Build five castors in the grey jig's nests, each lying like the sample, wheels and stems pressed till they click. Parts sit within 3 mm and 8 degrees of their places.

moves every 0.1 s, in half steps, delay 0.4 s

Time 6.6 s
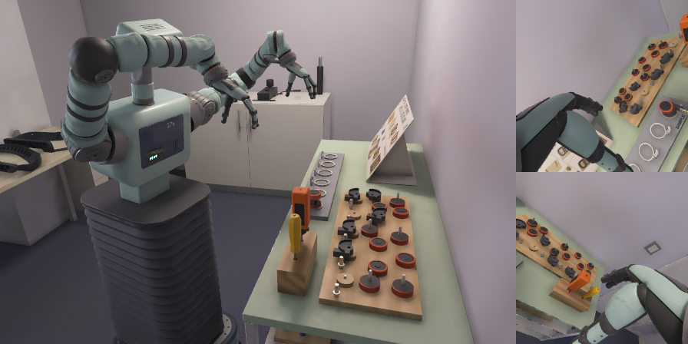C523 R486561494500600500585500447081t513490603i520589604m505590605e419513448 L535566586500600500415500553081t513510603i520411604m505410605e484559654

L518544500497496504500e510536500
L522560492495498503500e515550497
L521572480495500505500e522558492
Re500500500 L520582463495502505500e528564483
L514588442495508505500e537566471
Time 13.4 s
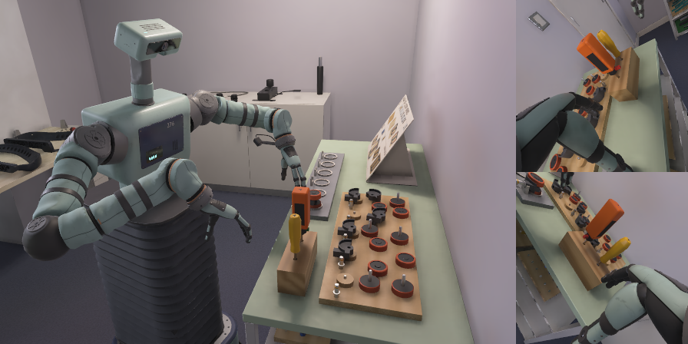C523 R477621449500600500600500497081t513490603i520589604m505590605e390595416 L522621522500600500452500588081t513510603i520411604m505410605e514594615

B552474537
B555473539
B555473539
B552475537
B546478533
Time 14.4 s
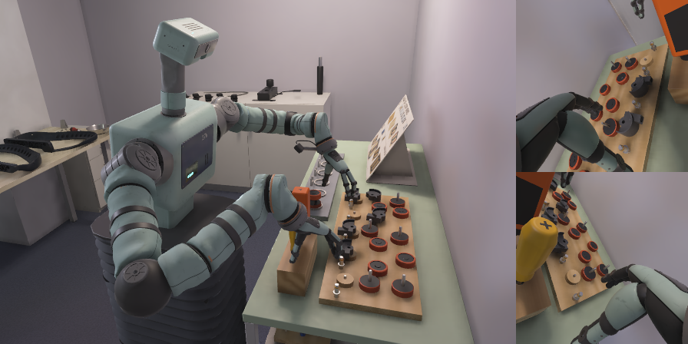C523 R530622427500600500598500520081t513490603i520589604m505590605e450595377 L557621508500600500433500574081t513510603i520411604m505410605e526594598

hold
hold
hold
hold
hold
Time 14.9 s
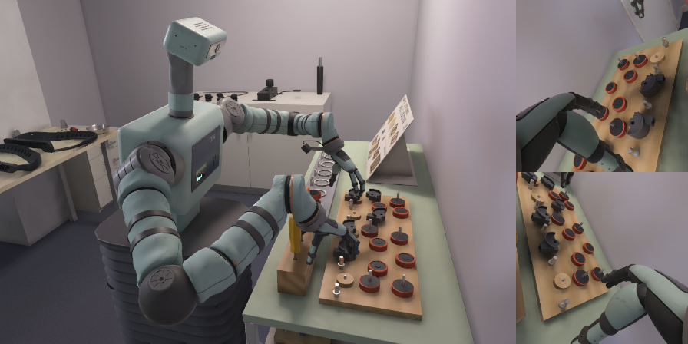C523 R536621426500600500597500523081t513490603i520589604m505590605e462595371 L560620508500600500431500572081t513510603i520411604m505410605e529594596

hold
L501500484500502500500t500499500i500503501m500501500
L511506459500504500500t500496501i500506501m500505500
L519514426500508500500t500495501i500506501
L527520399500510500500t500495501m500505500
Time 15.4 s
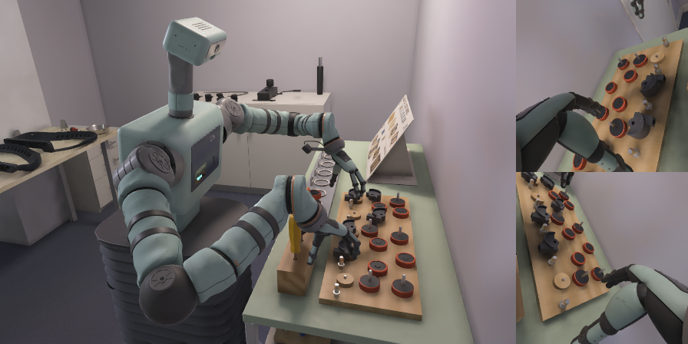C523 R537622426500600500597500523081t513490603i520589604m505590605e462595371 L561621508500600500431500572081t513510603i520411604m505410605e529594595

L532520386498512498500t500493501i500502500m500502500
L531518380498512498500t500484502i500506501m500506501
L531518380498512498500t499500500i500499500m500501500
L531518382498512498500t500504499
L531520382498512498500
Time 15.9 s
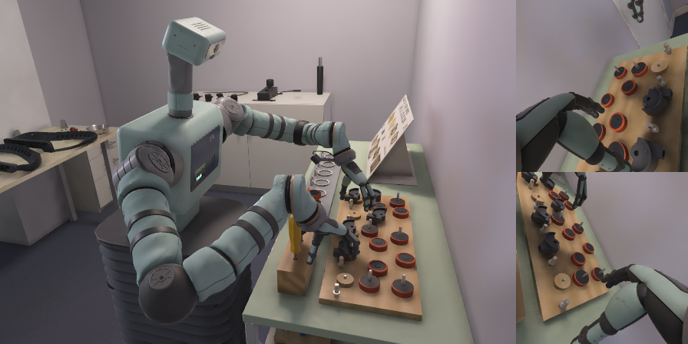C523 R537622426500600500597500523081t513490603i520589604m505590605e462595371 L566625490499600500436499577076t513505604i520418606m505416605e535599581

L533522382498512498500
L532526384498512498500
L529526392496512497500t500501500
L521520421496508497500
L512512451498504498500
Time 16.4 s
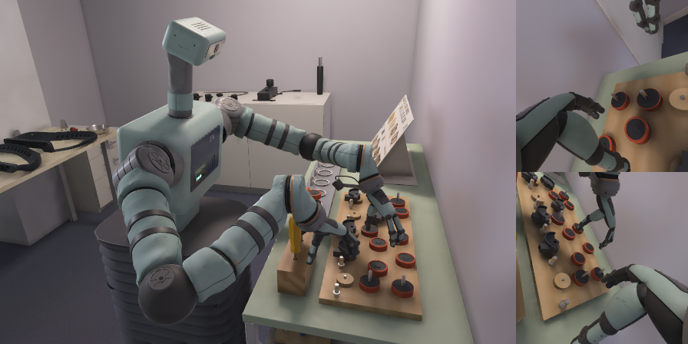C523 R537621426500600500597500523081t513490603i520589604m505590605e462595371 L575631457499600501445499584073t513503605i520417606m505417605e540601549

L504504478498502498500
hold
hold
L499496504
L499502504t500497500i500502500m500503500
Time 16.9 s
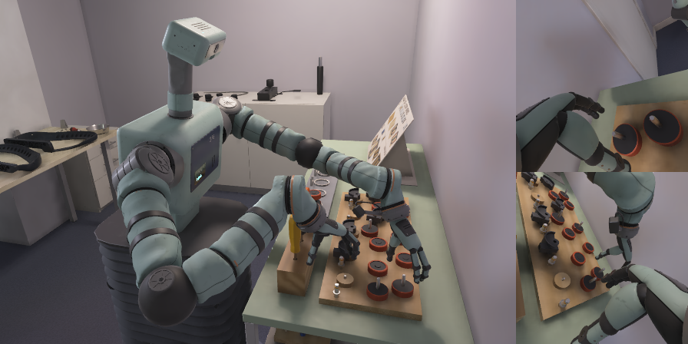C523 R537622426500600500597500523081t513490603i520589604m505590605e462595371 L581638434500600501452499588075t513504604i520417606m505417605e535595520

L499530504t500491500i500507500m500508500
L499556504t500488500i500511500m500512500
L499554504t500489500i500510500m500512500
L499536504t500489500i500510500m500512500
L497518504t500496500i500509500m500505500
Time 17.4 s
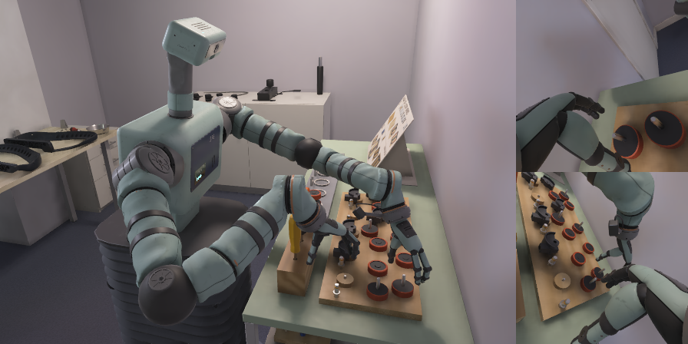C523 R537622426500600500597500523081t513490603i520589604m505590605e462595371 L582639434500600500452500588071t513502605i520419606m505419605e535595519

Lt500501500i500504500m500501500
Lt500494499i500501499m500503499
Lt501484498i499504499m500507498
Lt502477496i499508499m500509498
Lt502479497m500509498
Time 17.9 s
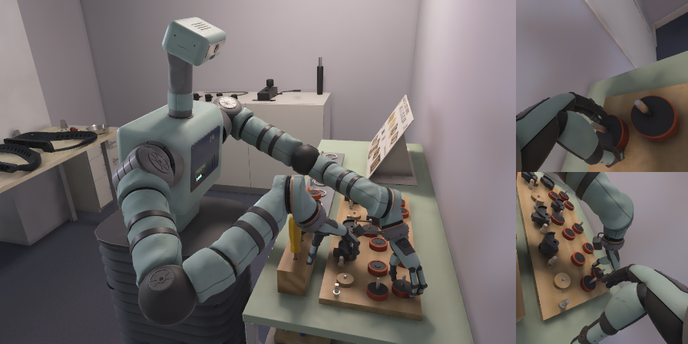C523 R537621426500600500597500523081t513490603i520589604m505590605e462595371 L582650434500600500452500588046t513491605i520432606m505433605e532599516

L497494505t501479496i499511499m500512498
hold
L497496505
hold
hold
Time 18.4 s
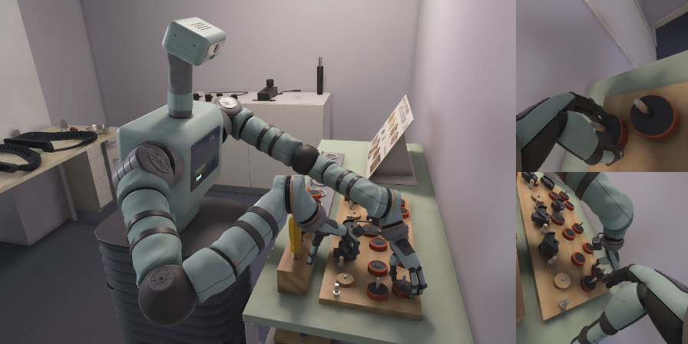C523 R537622426500600500597500523081t513490603i520589604m505590605e462595371 L582650434500600500452500588043t513488604i520432605m505433605e531599516

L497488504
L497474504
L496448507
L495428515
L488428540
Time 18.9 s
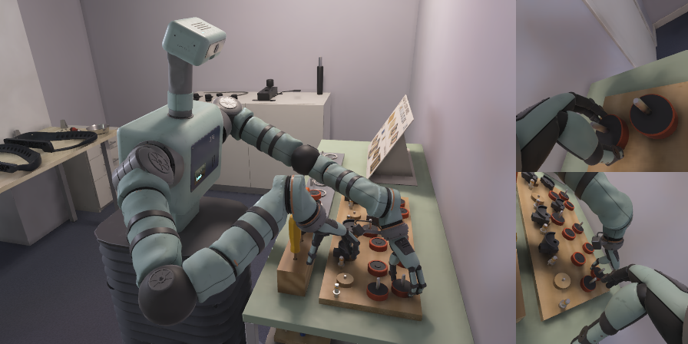C523 R537622426500600500597500523081t513490603i520589604m505590605e462595371 L582650435500600500452500588043t513489604i520432605m505434606e532599517

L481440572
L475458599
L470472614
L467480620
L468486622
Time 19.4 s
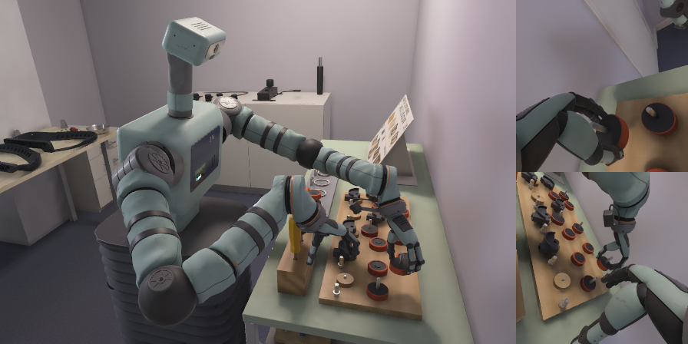C523 R537622426500600500597500523081t513490603i520589604m505590605e462595371 L580635440501600500452500588043t513489604i520432605m505434606e536597525

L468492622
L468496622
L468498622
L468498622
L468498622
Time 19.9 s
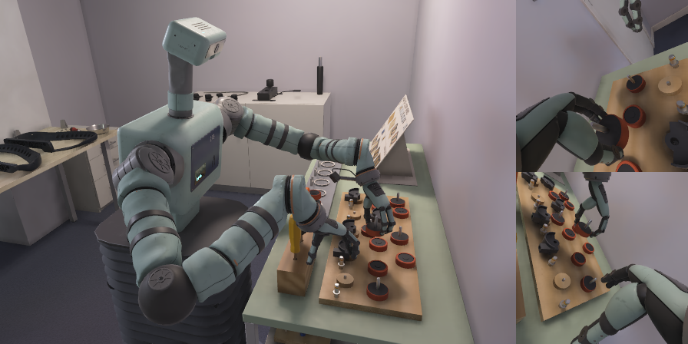C523 R537621426500600500597500523081t513490603i520589604m505590605e462595371 L573629471501600499452501588043t513489604i520432605m505434606e539603557

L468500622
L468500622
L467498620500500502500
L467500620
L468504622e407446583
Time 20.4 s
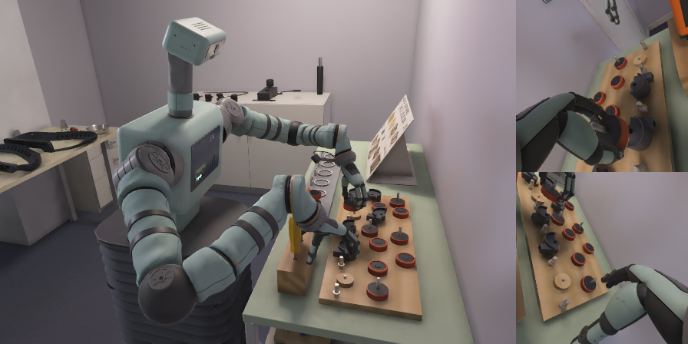C523 R537621426500600500597500523081t513490603i520589604m505590605e462595371 L565629505501600499452501588043t513489604i520432605m505434606e530602590

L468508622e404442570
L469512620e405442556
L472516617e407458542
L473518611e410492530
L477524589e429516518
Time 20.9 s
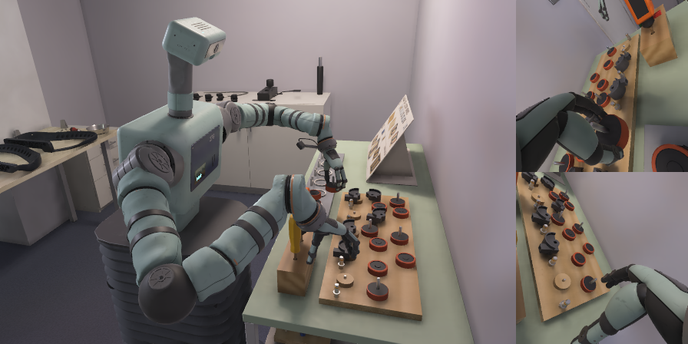C523 R537621426500600500597500523081t513490603i520589604m505590605e462595371 L556630538501600499452501588043t513489604i520432605m505434606e507589617

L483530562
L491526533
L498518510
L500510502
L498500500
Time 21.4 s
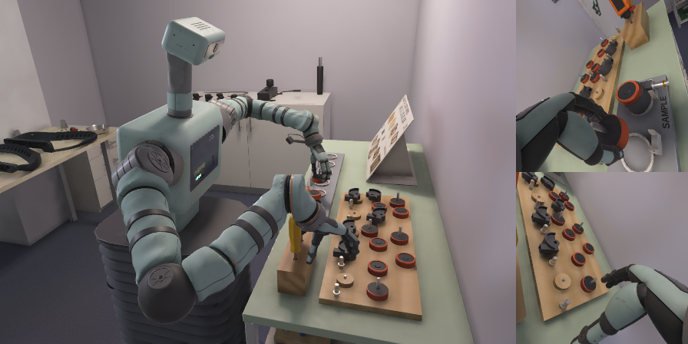C523 R537621426500600500597500523081t513490603i520589604m505590605e462595371 L550636565500600499452501588043t513489604i520432605m505434606e482583628

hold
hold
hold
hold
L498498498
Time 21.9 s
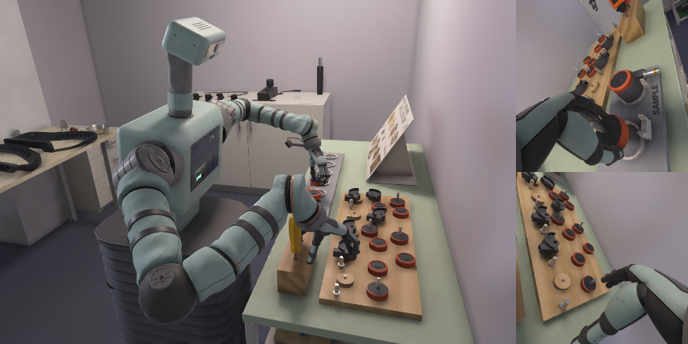C523 R537621426500600500597500523081t513490603i520589604m505590605e462595371 L549640568500600499452501588043t513489604i520432605m505434606e479586628

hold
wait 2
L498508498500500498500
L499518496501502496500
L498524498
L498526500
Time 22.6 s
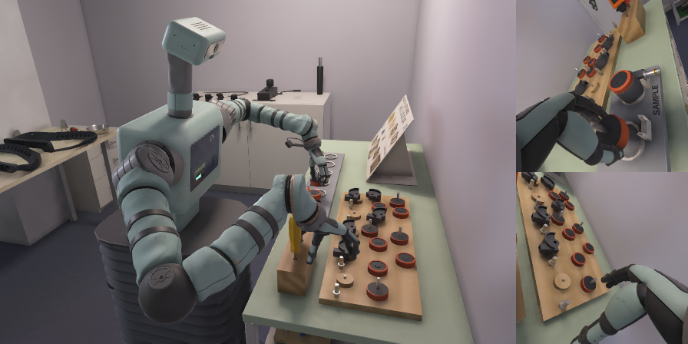C523 R537621426500600500597500523081t513490603i520589604m505590605e462595371 L549640568500600499452501588043t513489604i520432605m505434606e479586628

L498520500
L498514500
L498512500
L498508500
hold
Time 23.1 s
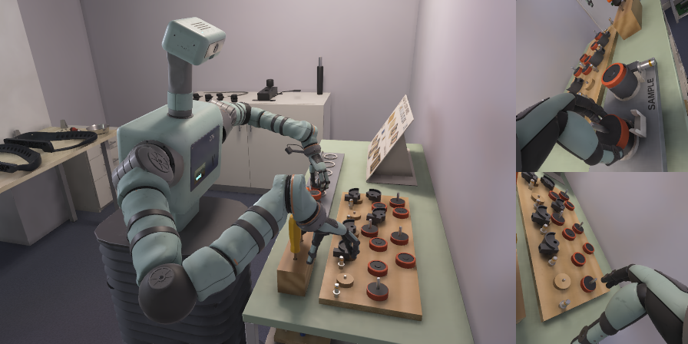C523 R537621426500600500597500523081t513490603i520589604m505590605e462595371 L550646567502600499453501588043t513489604i520432605m505434606e479590627

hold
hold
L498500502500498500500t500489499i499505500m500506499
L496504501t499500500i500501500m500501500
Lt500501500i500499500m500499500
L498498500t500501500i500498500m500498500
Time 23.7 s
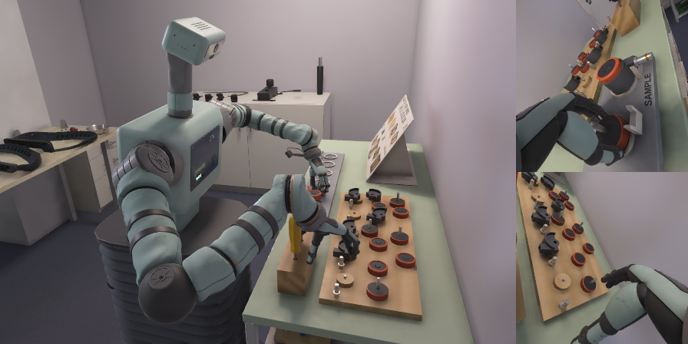C523 R537621426500600500597500523081t513490603i520589604m505590605e462595371 L550649567502600500453501588043t513489604i520432605m505434606e479592627

Lt500501500i500498500m500498500
L498496500t500502500i500497500m500497500
L498488500t500508500i500492500m500490500
L498472498t500512500i500487500m500485500
L498446491502502500500t500514500i500487500m500485500
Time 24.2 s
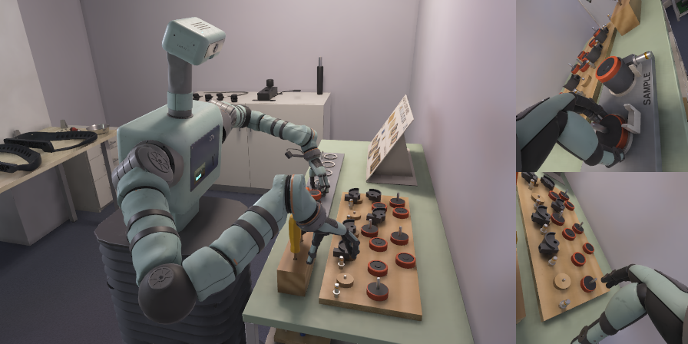C523 R537621426500600500597500523081t513490603i520589604m505590605e462595371 L550650567502600499452501588047t513491605i520430605m505432606e479593627

L498426481502504500500m500491499
L502432449500512500500
L505446417500520500500t500501500
L507462395500524500500e590494472
L508474383498526500500e596528459
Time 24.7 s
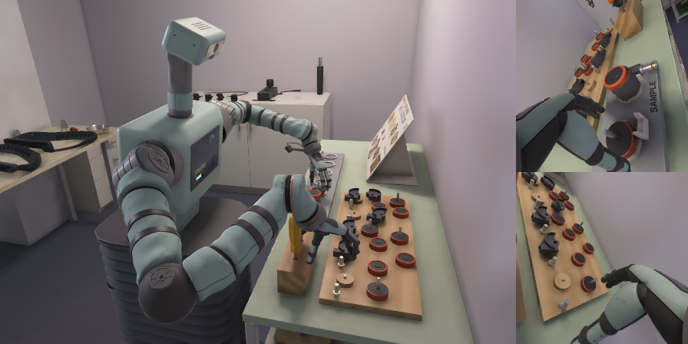C523 R537621426500600500597500523081t513490603i520589604m505590605e462595371 L550642566501600500453500588077t512505605i520415606m505416606e480588628

L507484379498528500500e599556445
L505490376498530500500e601568429
L506494375498530500500e600564414
L506494373500530500500e596554402
L506496373500530500500
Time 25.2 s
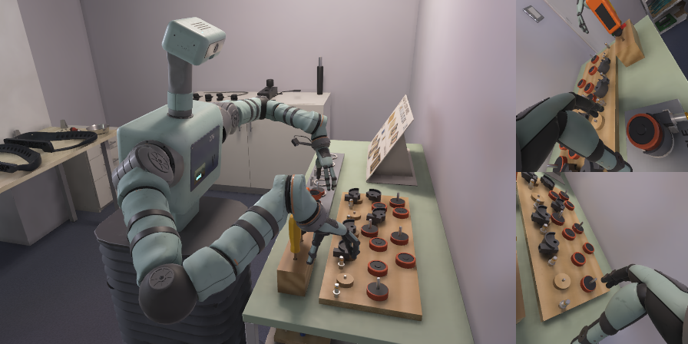C523 R537621426500600500597500523081t513490603i520589604m505590605e462595371 L552631541501600500471500596081t512507604i520414605m505414605e499584622

L506498375498530500500
L506506375498530500500
L505512376498530500500
L506518381498528500500
L504522391498526498500
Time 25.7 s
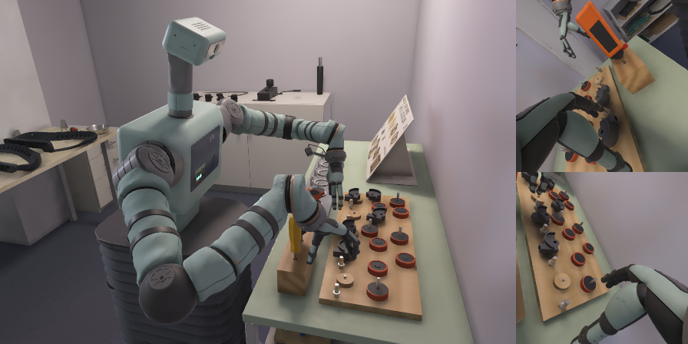C523 R537621426500600500597500523081t513490603i520589604m505590605e462595371 L554631507500600501499499600081t512507604i520414605m505414605e525598599

L501520416498520498500
L499512447498512500500
L497504475498506500500
hold
hold
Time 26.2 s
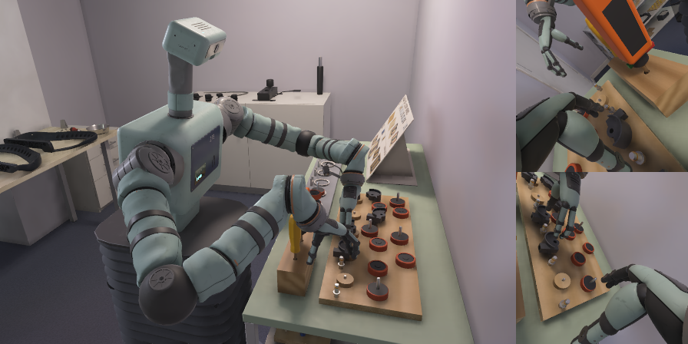C523 R537622426500600500597500523081t513490603i520589604m505590605e462595371 L556635476500600500525500597081t512507604i520414605m505414605e538604567

hold
hold
hold
L500498502
hold
hold
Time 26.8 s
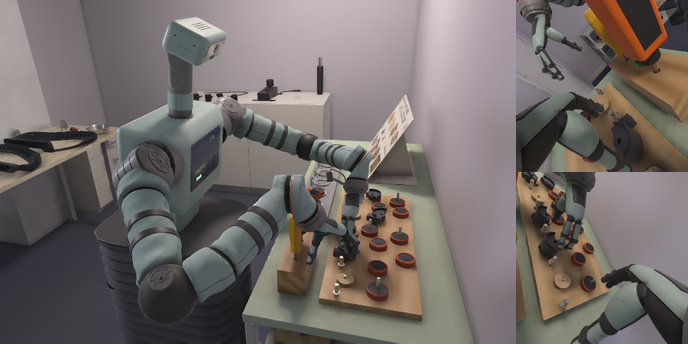C523 R537622426500600500597500523081t513490603i520589604m505590605e462595371 L556637471500600500529500596081t512507604i520414605m505414605e538605559

L499524504t500497500i500501500m500504500e491520494
L499550504500502498500t500491500i500507500m500509500e483534492
L498546502t500488500i500510500m500513500
L498530502t500489500i500510500m500513501
L498514502t500489500i500510500m500511501
Lt500495500i500510500m500505500
Li500498500m500502499
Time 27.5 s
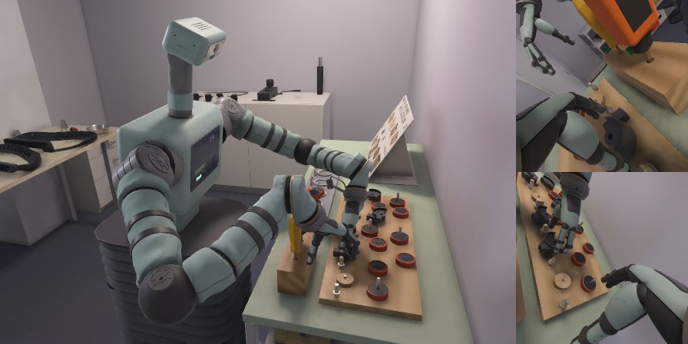C523 R537621426500600500597500523081t513490603i520589604m505590605e462595371 L556644471501600500530500596069t513501605i520419606m505420605e536609559

Lt501488500i499501500m500505499
Lt501480498i499505500m500509498
Lt501478497i499508500m500511498
Li500509500m500512498
L498490502m500513498
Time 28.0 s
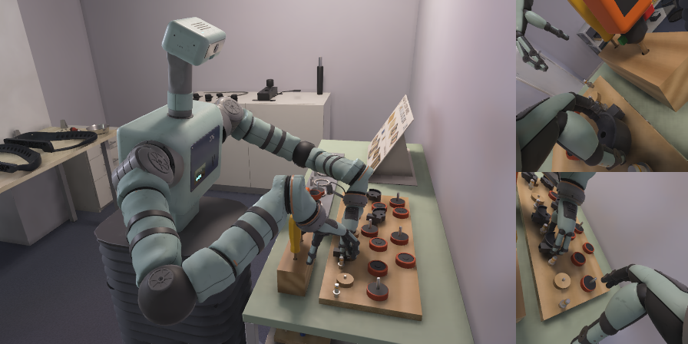C523 R537621426500600500597500523081t513490603i520589604m505590605e462595371 L556647471501600500530500596054t513494605i520427606m505428605e535611559

L498478502
L499454506i499509499
L497432514
L494430540
L492440568
L490456596
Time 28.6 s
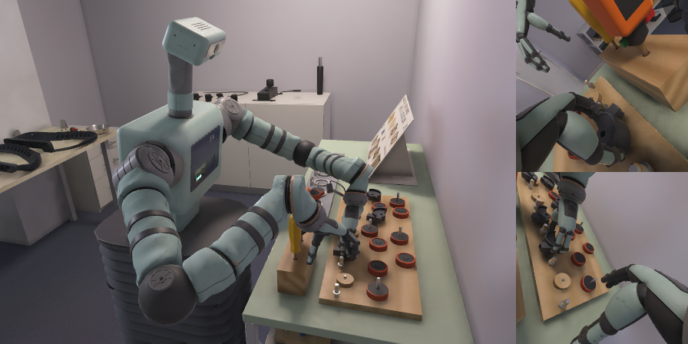C523 R537622426500600500597500523081t513490603i520589604m505590605e462595371 L556645471501600500529500596051t513491605i520428606m506428605e536610559

L489470614
L489484620502500502500
L489492622e455488597
L487494622
L487498620
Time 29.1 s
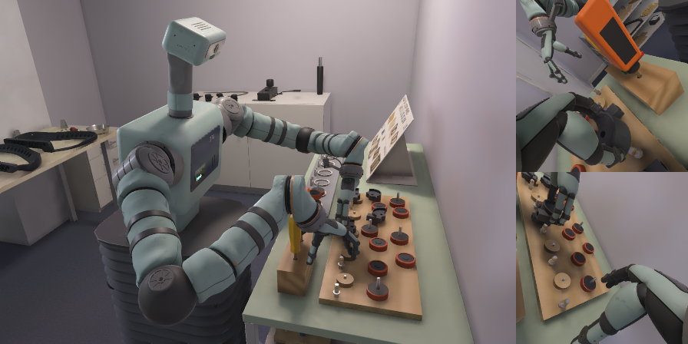C523 R537622426500600500597500523081t513490603i520589604m505590605e462595371 L555630485502600500529500596051t513492605i520428605m506428605e537601573

L487498620
L487500622
L487502622
L489506620e429466559
L489512620
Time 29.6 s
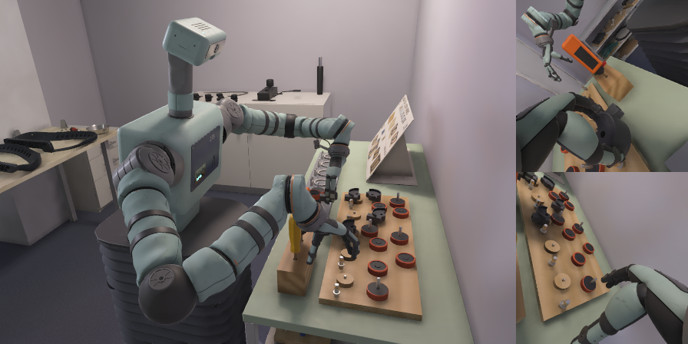C523 R537621426500600500597500523081t513490603i520589604m505590605e462595371 L552627518501600500529500596051t513492605i520428605m506428605e524596600

L488518616
L489524600
L490526578502498500500
L492522547
L496516522
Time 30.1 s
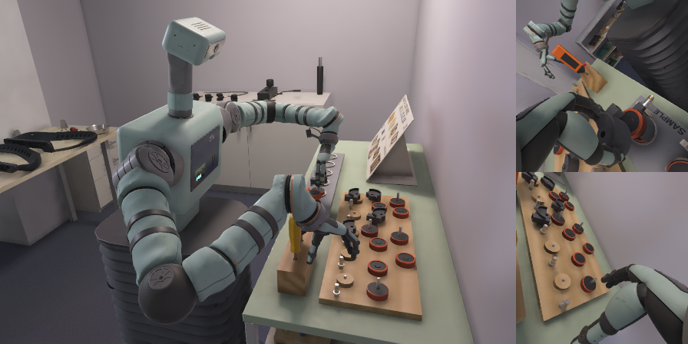C523 R537621426500600500597500523081t513490603i520589604m505590605e462595371 L550629550501600499529500596051t513492605i520428605m506429605e504586619

L499508506
hold
hold
hold
hold
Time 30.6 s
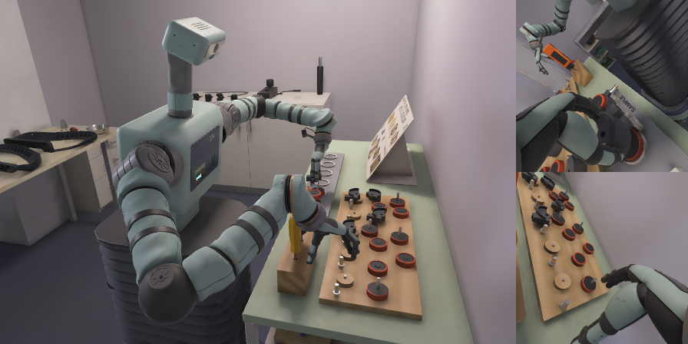C523 R537621426500600500597500523081t513490603i520589604m505590605e462595371 L548635568501600500528500596051t513492605i520428605m506429605e494583624

hold
L496496499t499479497i500508500m499512498
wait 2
L494502499498502498500
L494506499496504497500
L496508499
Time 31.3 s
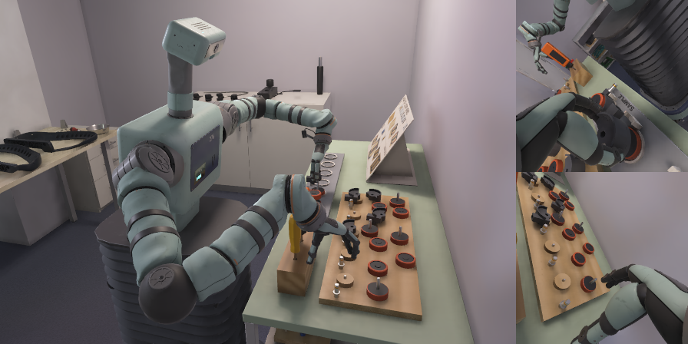C523 R537621426500600500597500523081t513490603i520589604m505590605e462595371 L548636568501600500528500596051t512492605i520428605m505428605e494583624

L498512500
L498516500t502479497
L498516500
L496516499
L496516499
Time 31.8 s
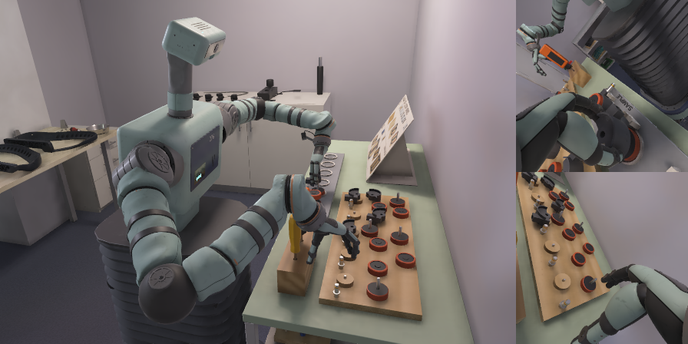C523 R537621426500600500597500523081t513490603i520589604m505590605e462595371 L548638568502600499530501595051t511491605i520428606m505428605e494585624

L498516500500500498500
L498512500
L498506500
hold
hold
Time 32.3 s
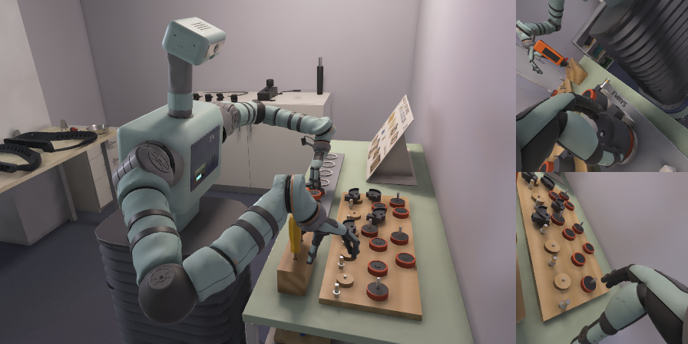C523 R537621426500600500597500523081t513490603i520589604m505590605e462595371 L548643568502600499530501595051t512492605i520428606m505428605e493589624

hold
L498498500t501489499i500504500m500506499
L498500500498500500500t501500500i500501500m500501500
Lt500501500i500499500m500499500
Lt500501500i500498500m500498500
Lt500501500i500497500m500498500
Lt500502500i500497500m500497500
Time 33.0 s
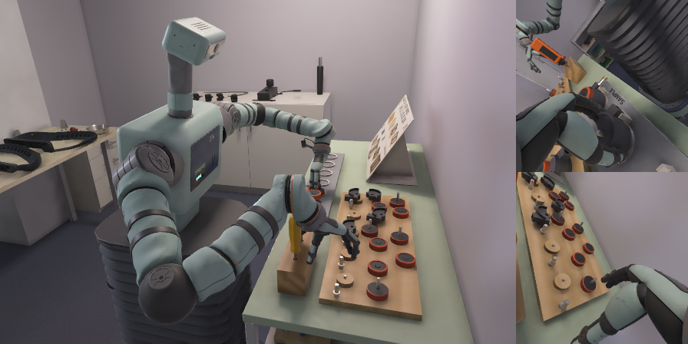C523 R537621426500600500597500523081t513490603i520589604m505590605e462595371 L548645568502600499530500595051t512492605i520428606m505428605e493590623

L498486500t500509500i500492500m500492500
L499472496t500510500m500492500
L502454482t500507500
L506440462
L513448429
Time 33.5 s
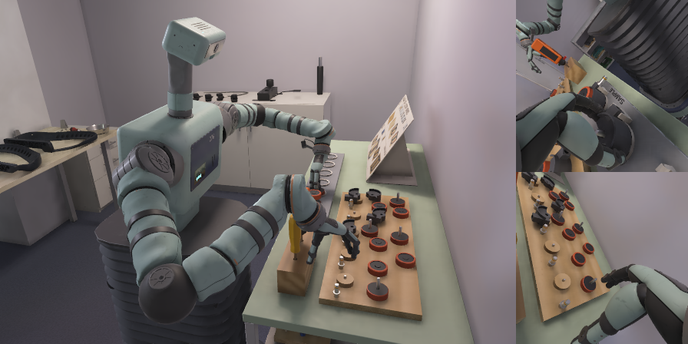C523 R537621426500600500597500523081t513490603i520589604m505590605e462595371 L548646568502600498530501595057t513495605i520425606m505425605e493591623

L521462400
L526472385500500500500
L525480381500500502500
L523486378
L524492376
